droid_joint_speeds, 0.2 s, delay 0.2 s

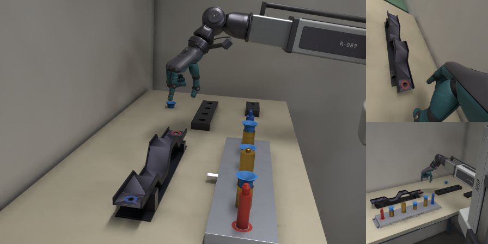R joints -28 96 91 24 -69 -43, 576 376 953, -1 -2 -100, 38 93 -2, 37, tips 15 9 122, 15 86 123, 7 36 87, -8 32 78, -18 32 70. Torso joints 593. Base. Camera -15 1224 1214, 54 -78 -32, -82 -58 4

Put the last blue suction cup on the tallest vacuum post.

[0.35, -0.13, 0.078, 0.19, -0.05, -0.40, 0.60, 0.000, 0.000, 0.000, 0.000, 0.000, 0.000, 0.000, 0.000, 0.000, 0.000, 0.000, 0.000, 0.000, 0.000, 0.000, 0.000, 0.000, 0.000, 0.00]
